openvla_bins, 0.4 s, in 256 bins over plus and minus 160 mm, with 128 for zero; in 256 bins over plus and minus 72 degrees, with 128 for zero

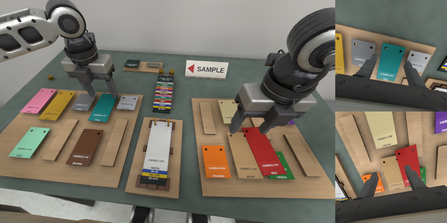R 194 40 349, -1 62 78, 100 2 -1, 63. L -204 -59 457, 0 62 79, 100 7 -6, 63. Base. Head 6 52. Camera 374, 0 -62 -78

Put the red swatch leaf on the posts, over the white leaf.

161 134 142 128 124 122 146 128 128 128 128 128 128 147 128 128 128 128 128
